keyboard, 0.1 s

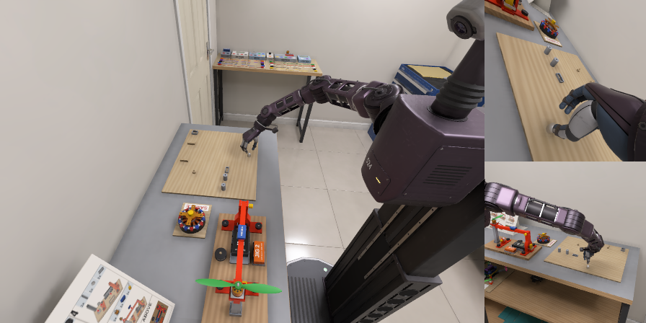R 67 701 881, 0 100 0, -89 -1 -46, 27, tips 12 20 104, 20 59 105, 5 59 105, -8 34 56, -18 33 50. Base. Camera 1614, 3 66 75, 100 -4 0

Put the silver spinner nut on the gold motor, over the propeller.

> f1 w1 x1
